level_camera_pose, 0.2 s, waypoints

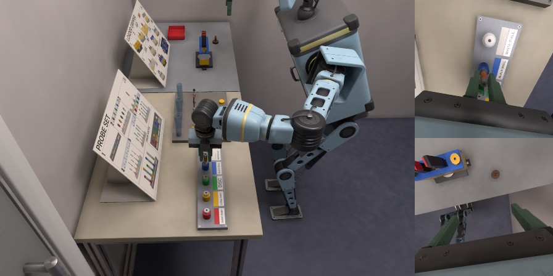R 109 717 1680, 0 100 0, -2 0 100, 110. L -7 876 781, 0 100 0, 100 0 -4, 18. Base. Camera 935, 0 70 71, 100 0 0
R527679670500600500498500600110 L498719445500600500600500496018 B500500500

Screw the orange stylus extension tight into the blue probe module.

L498719445500600500597500525010
